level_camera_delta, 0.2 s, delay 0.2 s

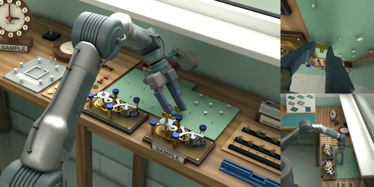R 181 914 1262, 50 78 -37, 69 -10 72, 34. Base. Camera 934, 3 56 83, 100 -5 0

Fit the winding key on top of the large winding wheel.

R469483498501490526495 B500500500
